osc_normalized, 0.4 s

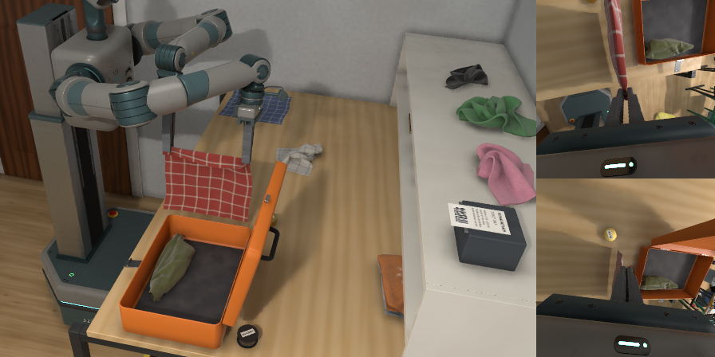R 635 -326 246, 0 -20 -98, -1 -98 20, 2. L 401 -326 246, 0 -21 -98, -1 -98 21, 10. Base. Camera 868 -1579 1068, -11 81 -57, 98 17 6

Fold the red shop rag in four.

[0.000, 0.000, 0.000, 0.000, 0.000, 0.000, 1.00, 0.000, 0.000, 0.000, 0.000, 0.000, 0.000, 0.93, 0.000, 0.000, 0.000]
